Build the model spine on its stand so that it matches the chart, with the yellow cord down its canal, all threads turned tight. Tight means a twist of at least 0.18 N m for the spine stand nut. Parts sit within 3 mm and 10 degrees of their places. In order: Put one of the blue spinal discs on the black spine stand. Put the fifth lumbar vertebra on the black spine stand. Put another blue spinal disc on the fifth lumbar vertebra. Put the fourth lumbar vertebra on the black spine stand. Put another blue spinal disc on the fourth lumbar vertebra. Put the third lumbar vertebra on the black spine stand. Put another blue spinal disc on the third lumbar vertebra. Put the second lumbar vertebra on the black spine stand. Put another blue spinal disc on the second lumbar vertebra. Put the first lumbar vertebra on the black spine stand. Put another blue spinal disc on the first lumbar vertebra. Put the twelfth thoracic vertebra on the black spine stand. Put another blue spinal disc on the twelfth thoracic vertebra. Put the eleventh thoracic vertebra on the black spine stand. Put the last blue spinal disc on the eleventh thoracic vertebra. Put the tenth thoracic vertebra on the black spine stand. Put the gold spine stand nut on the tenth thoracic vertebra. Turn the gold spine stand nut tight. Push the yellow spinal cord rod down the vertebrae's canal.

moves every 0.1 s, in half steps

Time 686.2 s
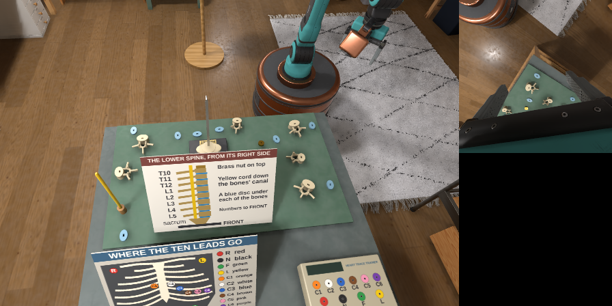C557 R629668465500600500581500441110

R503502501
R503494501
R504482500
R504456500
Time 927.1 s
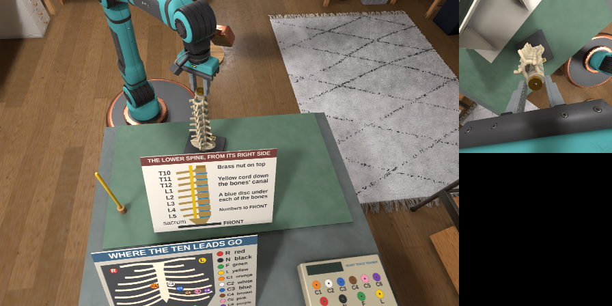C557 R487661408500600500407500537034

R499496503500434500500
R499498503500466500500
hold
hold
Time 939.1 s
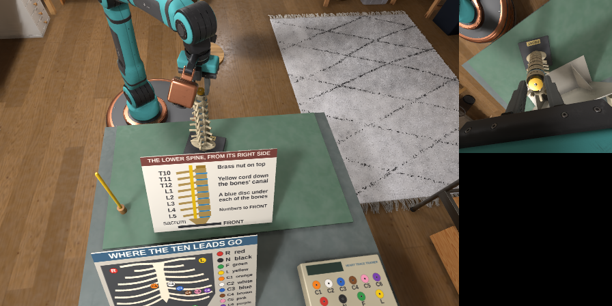C557 R487662408500600500600500491033

R500496504500358500500
R500498504500358500500
R499496503500360500500
R499498503499360498500
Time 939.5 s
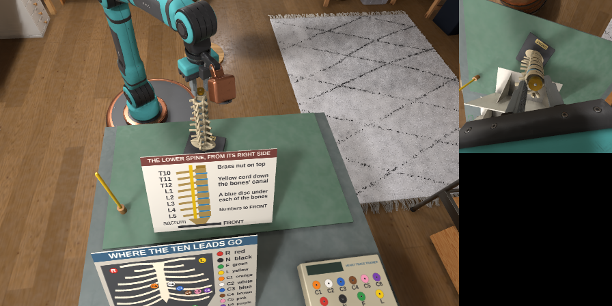C557 R487662408499600500576501566033

R499496503499360498500
R499498503502360499500
R499498503500360500500
R501498502500360500500
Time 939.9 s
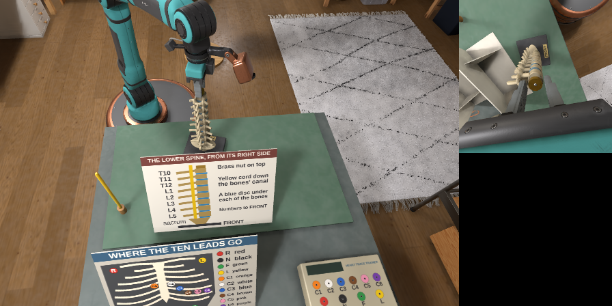C557 R487662408500600500506500600033

R501498502500360500500
R500496504500360500500
R499498503501360502500
R500498504501362502500
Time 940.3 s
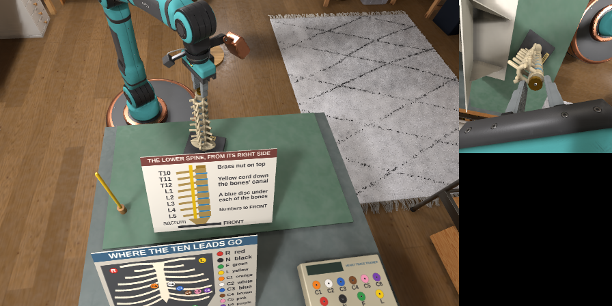C557 R487662408500600499433501574033

R499498503501376502500
R499498503502396499500
R499496503502432499500
hold
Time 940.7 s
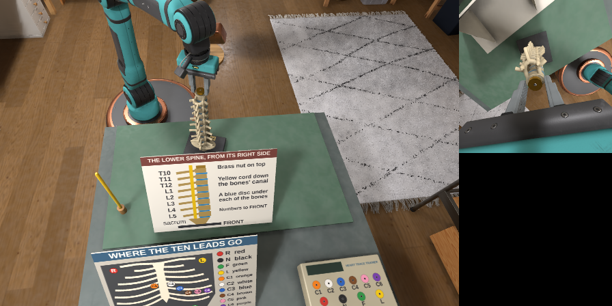C557 R487662408501600500402501520033

hold
hold
hold
R499498503498514501467
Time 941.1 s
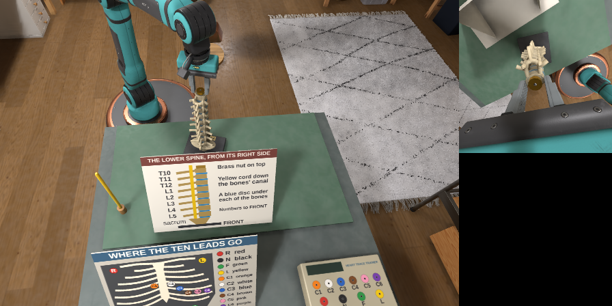C557 R487661408500600501401500516032

R499498503498534501500
R499498503500572500500
R499498503500606500500
R499498503500630500500
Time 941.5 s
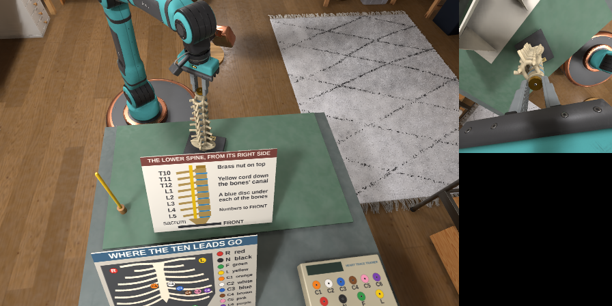C557 R487661408500600500416500554025

R499498503500638500500
R499498503500640500500
R499498503500640500500
R499498503500640500500
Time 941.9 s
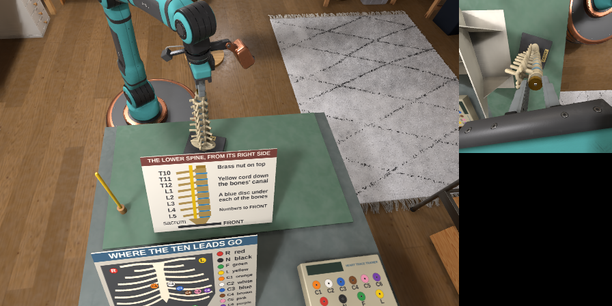C557 R487661408500600500479500598025

R499498503498640501500
R499498503498640501500
R499498503498642501500
R499498503498642501500
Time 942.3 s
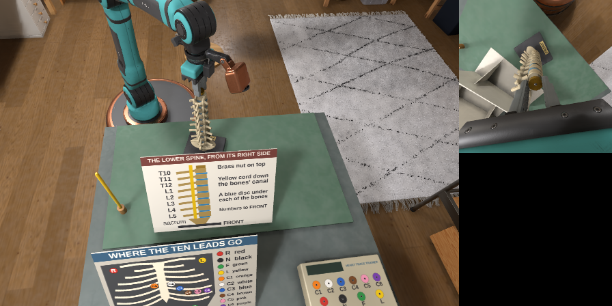C557 R487662408500600500555500583025

R499498503498640501500
R499498503498640501500
R499498503498640501500
R499498503501640502500
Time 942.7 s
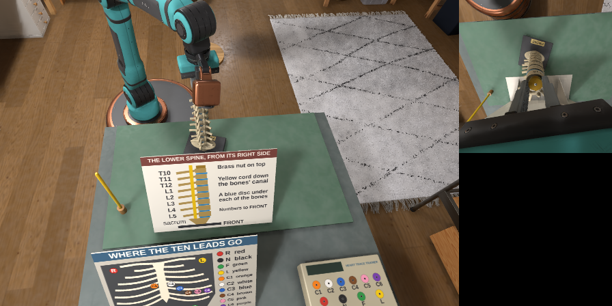C557 R487662408501600500596500528025

R499498503501640502500
R499498503501640502500
R499498503499642503500
R499498503499642503500
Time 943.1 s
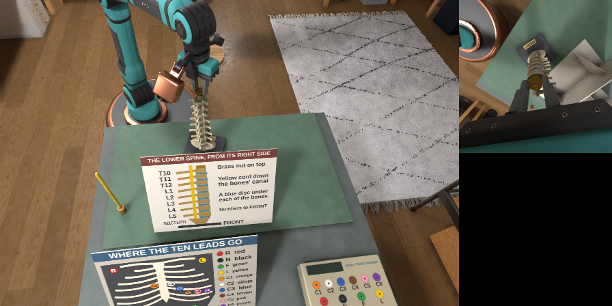C557 R487662408500600500582500443025

R499498503501642502500
R499498503501640502500
R499498503501640502500
R499498503501640502500
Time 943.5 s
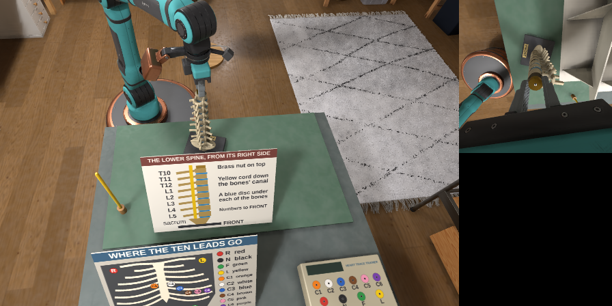C557 R487662408500600500517500401025

R499498503500638500500
R499498503500624500500
R499498503500604500500
R499498503500568500500
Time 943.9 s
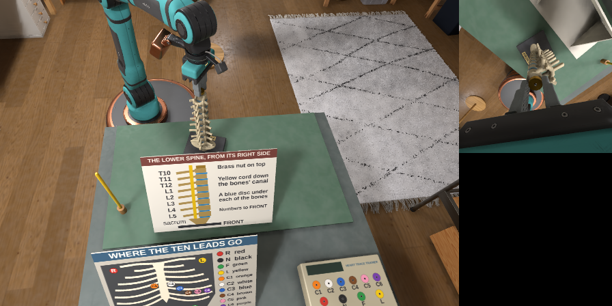C557 R487662408500600500451500413025

R499498503500536500500
hold
hold
hold
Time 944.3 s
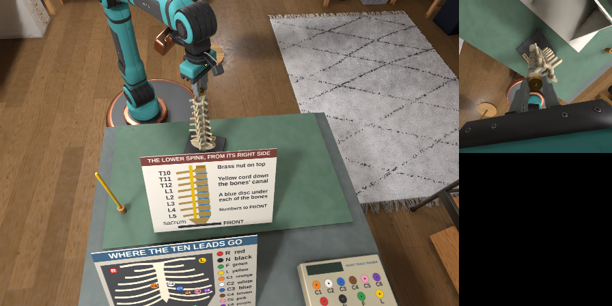C557 R487662408500600500443500418025

R499498503500486500510
R499498503500466500508
R500498504500428500500
R500498504500396500500
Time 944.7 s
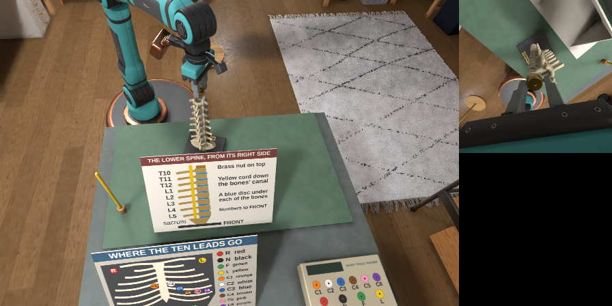C557 R487662408500600500463500407033

R500498504500372500500
R499498503500362500500
R499498503500360500500
R499496503500360500500
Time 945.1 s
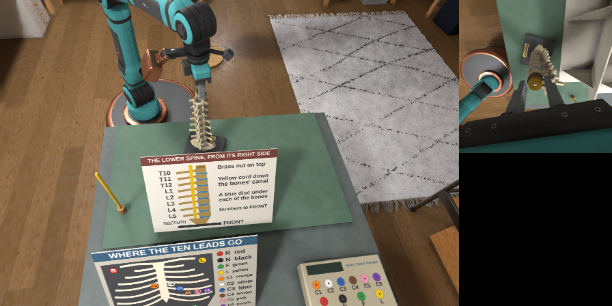C557 R487662408500600501538501407033

R500496504500360500500
R500496504499360498500
R500498504499360498500
R499498503499360498500
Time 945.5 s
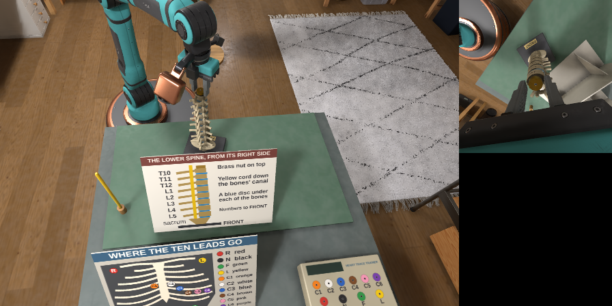C557 R487662408500600501593501462033

R499498503497360499500
R499498503497360499500
R499498503499360498500
R499496503500360500500
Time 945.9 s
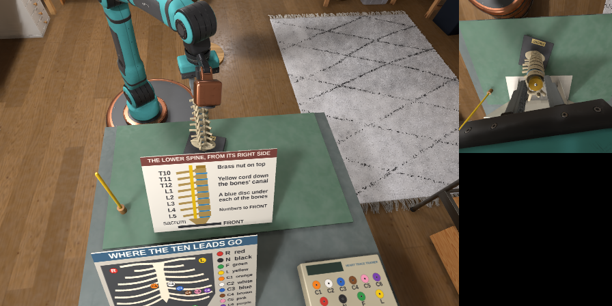C557 R487662408500600500592500540033

R499498503500360500500
R500498504500360500500
R500498504499358498500
R500496504500358500500
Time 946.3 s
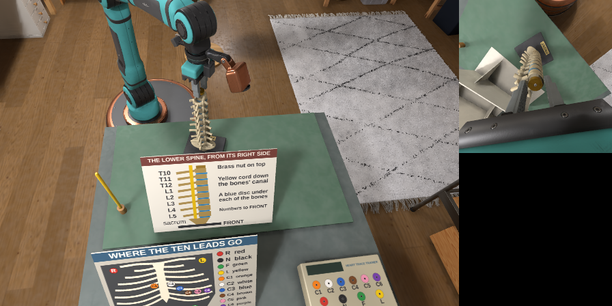C557 R487662408500600500545500589033

R499496503500360500500
R499496503500360500500
R499498503502360499500
R499498503502360499500
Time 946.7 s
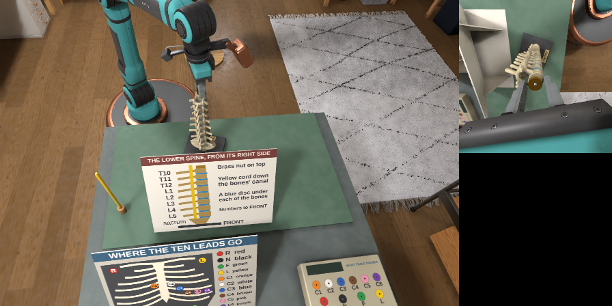C557 R487662408500600500458501591033

R499498503502360499500
R501498502500362500500
R501498502500376500500
R502498504501396502500
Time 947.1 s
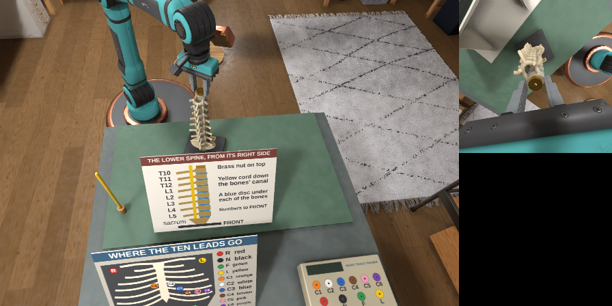C557 R487662408501600500407501537033

R500498504501434502500
R500496504501466502500
hold
R499496503
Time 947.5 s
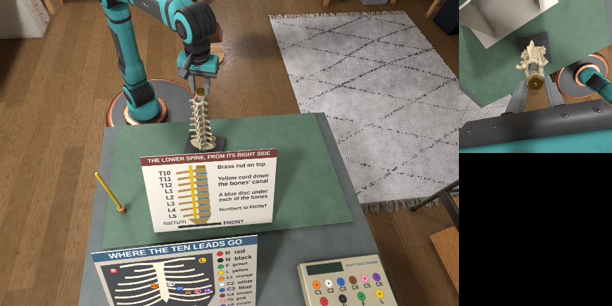C557 R487662408500600501401500516033

hold
hold
R499498503500516500467
R499498503500536500500
R499498503500574500500
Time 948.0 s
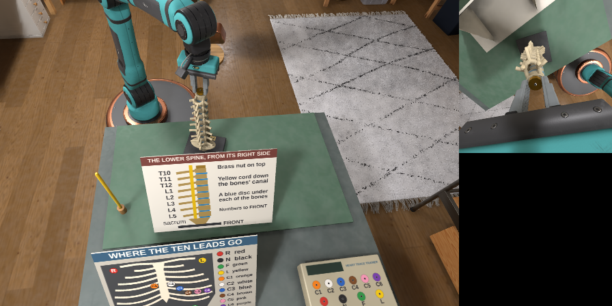C557 R487662408500600501404500527024

R499498503498608501500
R499498503498634501500
R499498503498644501500
R499498503499646498500
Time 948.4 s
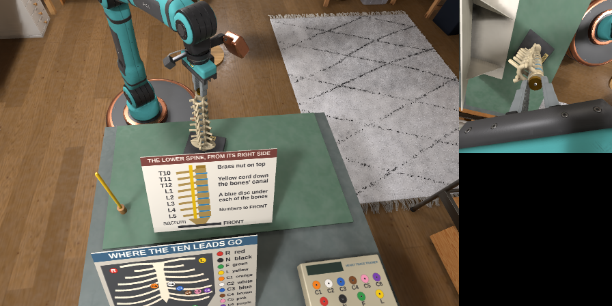C557 R487662408500600501437499578023

R499498503497646499500
R499498503497646499500
R499498503498646501500
R499498503498646501500
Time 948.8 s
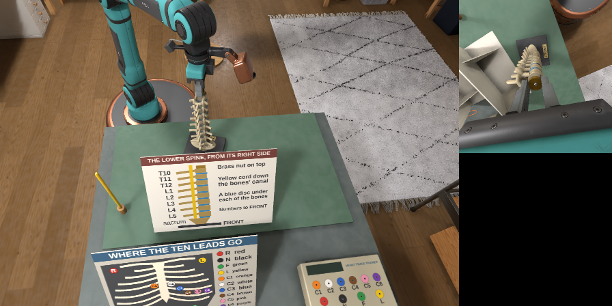C557 R487662408500600500524499597023

R499498503498648501500
R499498503498648501500
R499498503498648501500
R499498503498646501500
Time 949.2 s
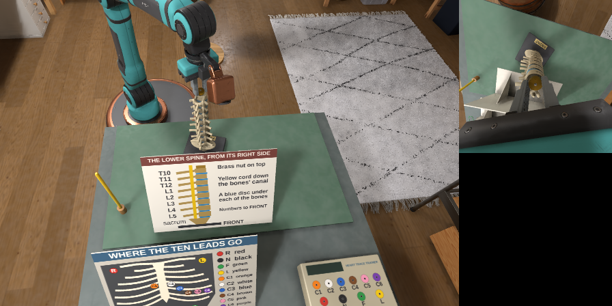C557 R487662408500600500588500548023

R499498503498646501500
R499498503501646502500
R499498503501646502500
R499498503501636502500
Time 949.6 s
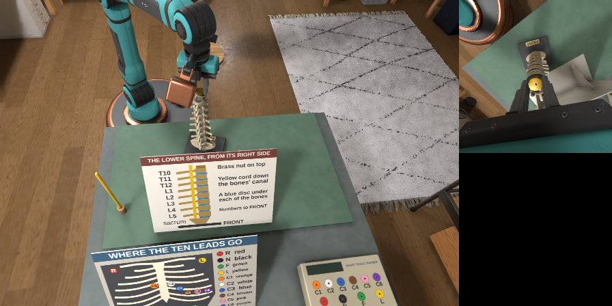C557 R487662408500600500595500469023

R499498503501624502500
R499498503501604502500
R499498503501588502500
R500498504500570500500
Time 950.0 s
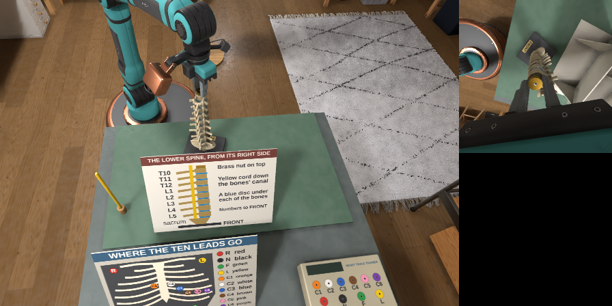C557 R487662408500600500562500421026

R500498504500554500500
R500498504500534500500
hold
hold
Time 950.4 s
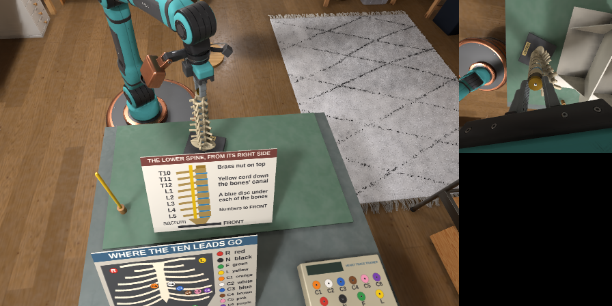C557 R487662408500600500545500411025

hold
hold
R499498503500510500500
R499498503500522500500
R499498503500538500500
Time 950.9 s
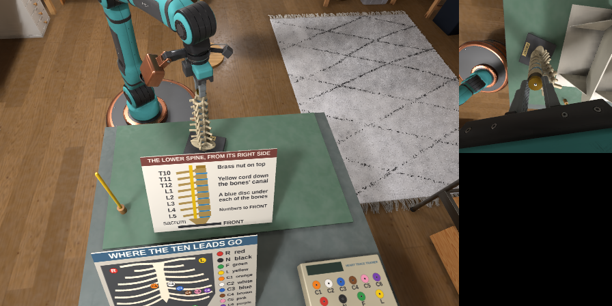C557 R487662408500600500539500408025

R500498504500546500500
R500498504500538500500
hold
R499498503501508502500
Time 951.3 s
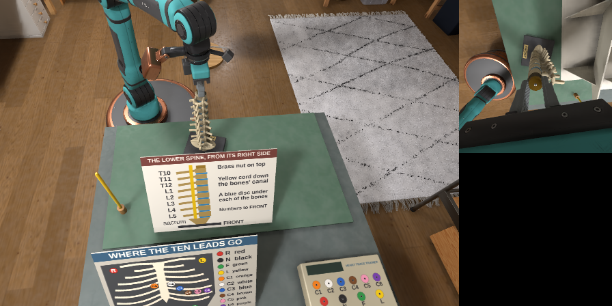C557 R487662408500600500521500402024

hold
hold
hold
R499498503500506500500
R499498503500510500500
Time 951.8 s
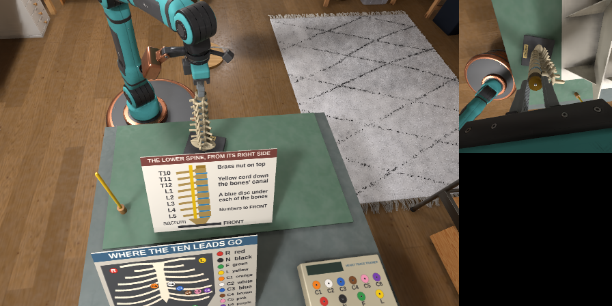C557 R487662408500600500520500402023

R499498503500514500500
R500498504500516500500
R499498503500498500500
hold
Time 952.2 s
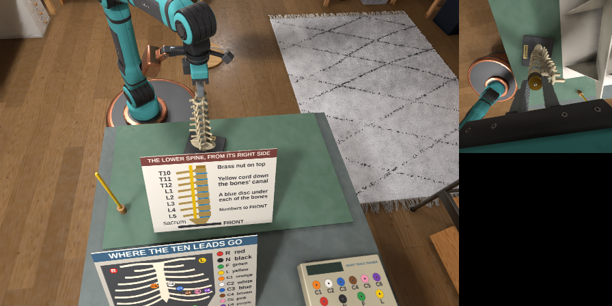C557 R487662408500600501516501401024

hold
hold
hold
R499498503500498500517
hold
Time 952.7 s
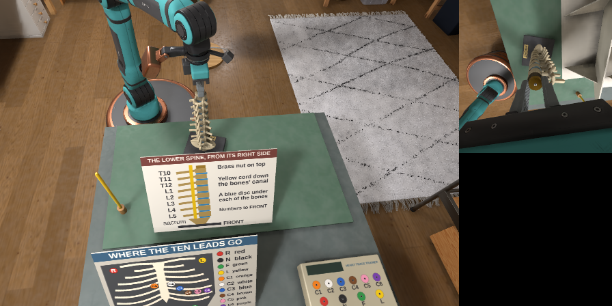C557 R487662408500600501518501402026

hold
hold
R500494504
R500486504
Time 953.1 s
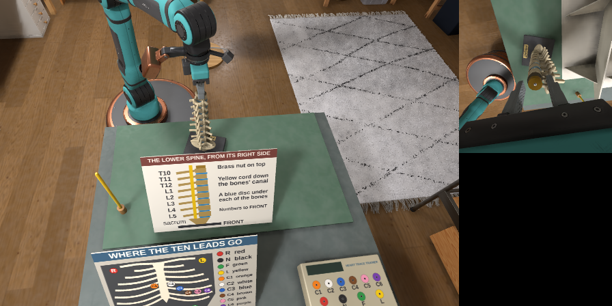C557 R487662408500600501519501402040

R502474504
R501456502
R499444503
R497446503500498500500
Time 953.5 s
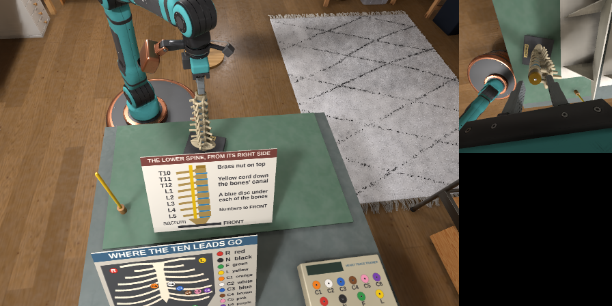C557 R487655408500600501519501402040

R495456502499490498500
R486474498499474498500
R476486491499454498500
R462498484501430497500
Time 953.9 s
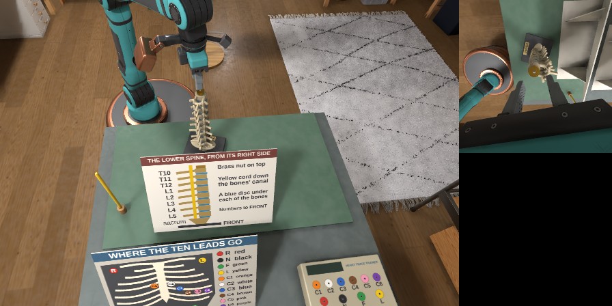C557 R485651407501600501534500406040

R452502480502412495500
R445506476504398494500
R441508476504394494500
R440512474505392496500
